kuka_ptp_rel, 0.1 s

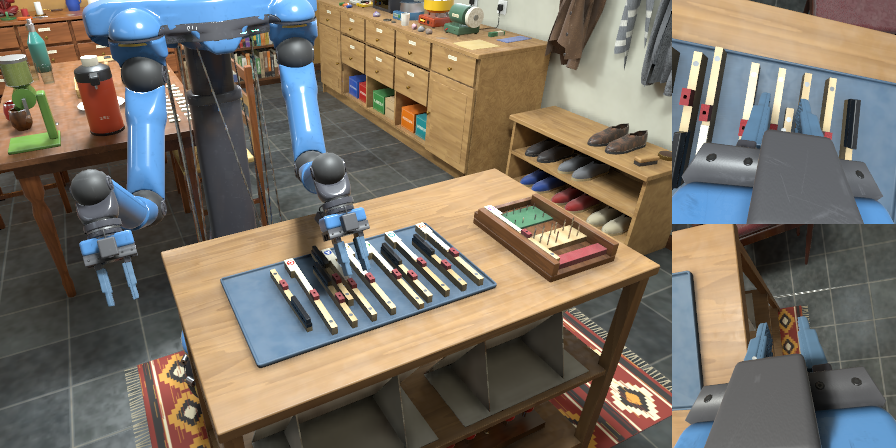R joints 22 33 100 14 -98 -17, 653 -395 128, 61 1 -79, 2 -100 0, 34. L joints -15 40 81 -8 -84 12, 740 73 99, 62 -1 -79, -1 -100 0, 34. Torso joints 546. Base. Camera 1558 -345 775, -78 35 -52, 43 90 -2

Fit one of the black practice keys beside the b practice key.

L: PTP_REL {A1 -1.12, A2 0.11, A3 -0.80, A4 -0.67, A5 0.52, A6 1.11}
